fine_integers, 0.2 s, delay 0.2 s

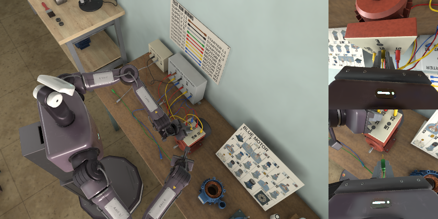R 508 -216 206, 35 44 -82, 78 -62 0, 11. L 612 -67 185, 76 0 -64, -1 100 -1, 11. Base. Camera 250 -576 1520, 18 45 -87, 93 -38 0
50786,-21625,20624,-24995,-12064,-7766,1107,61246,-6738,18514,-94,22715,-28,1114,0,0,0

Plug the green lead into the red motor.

51101,-21703,20470,-24999,-12052,-7714,46,61203,-6767,17543,-23,23101,-26,8,12,-4,-5
